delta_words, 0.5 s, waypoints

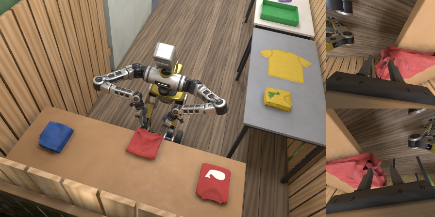R -29 1499 1071, 25 89 -38, 42 26 87, 44. L 105 1499 1024, -42 90 -14, -23 -25 -94, 44. Base. Camera 2322, 6 78 63, 100 -7 0

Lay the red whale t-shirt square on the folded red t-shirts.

R right 3 up 37 away 10 tipaway 5 ccw 2 tipright 2 L right 3 up 37 away 10 tipaway 5 cw 2 tipright 2 B500500500
